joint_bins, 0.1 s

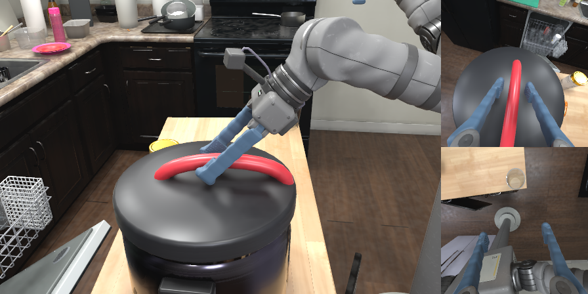R joints 148 48 -99 104 -103 148 -172, 340 -240 1340, 0 0 -100, -10 -100 0, 124. L joints 104 47 -86 59 -115 76 -15, 792 427 1202, 68 -8 -73, -11 -99 0, 50. Camera 803 997 1543, -4 -88 -48, -100 7 -3

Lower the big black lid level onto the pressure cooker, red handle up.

128 128 128 128 128 128 128 255 129 130 128 131 127 129 129 102
